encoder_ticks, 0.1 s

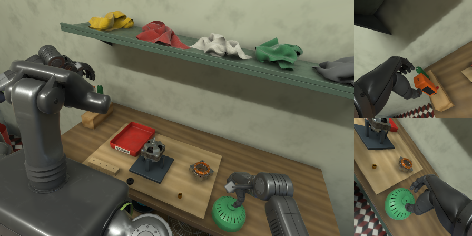R joints 119 103 -100 125 95 -64 -4, 367 -389 115, 0 0 -100, 90 44 0, 42, tips 15 18 125, 23 75 126, 6 75 125, -10 40 66, -21 39 59. L joints 98 69 -64 97 67 -70 30, 585 400 253, 26 1 -96, -96 -4 -26, 62, tips 15 -8 124, 21 -85 125, 4 -85 125, -12 -85 122, -27 -87 110. Torso joints 200. Base. Camera -126 -300 711, 79 24 -56, 36 -93 11
3403,3221,910,3474,3127,1315,2007,42,15,18,125,23,75,126,6,75,125,-10,40,66,-21,39,59,3158,2832,1324,3152,2813,1251,2388,62,15,-8,124,21,-85,125,4,-85,125,-12,-85,122,-27,-87,110,200,0,0,2048

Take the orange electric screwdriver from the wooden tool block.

3402,3221,910,3474,3127,1315,2006,42,15,18,125,24,75,126,6,74,125,-10,40,66,-22,39,59,3184,2784,1290,3035,2927,1221,2226,62,15,-8,124,21,-86,125,4,-85,125,-12,-85,122,-28,-90,109,200,0,0,2048
